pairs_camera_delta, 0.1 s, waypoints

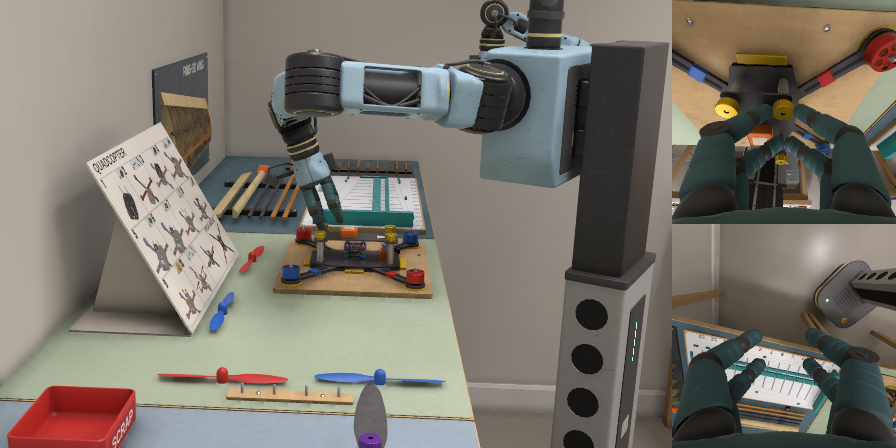R 368 -284 2098, -2 97 26, 21 26 -94, 42, tips 19 -29 131, 19 29 131, -19 29 131, -19 -29 131. L -11 -9 1676, 34 91 23, 2 -25 97, 20, tips 19 17 131, 19 -19 131, -19 -7 127, -19 8 127. Base. Camera 509, 2 -97 -26

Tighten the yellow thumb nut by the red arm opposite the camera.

R: position x=+0 y=+0 z=+0 thumb thumb_x=+0 thumb_y=-1 thumb_z=+1 index index_x=+0 index_y=+0 index_z=+0 middle middle_x=+0 middle_y=+0 middle_z=+0 ring ring_x=+0 ring_y=+0 ring_z=+0 | L: position x=-1 y=-2 z=+5 rotation rx=+0.4 ry=-20.0 rz=-5.3 grip=+7 thumb thumb_x=+0 thumb_y=+3 thumb_z=+0 index index_x=+0 index_y=-3 index_z=+0 middle middle_x=+0 middle_y=-4 middle_z=+0 ring ring_x=+0 ring_y=+3 ring_z=+0 | base forward=-1 left=+0 turn_left=+0.0
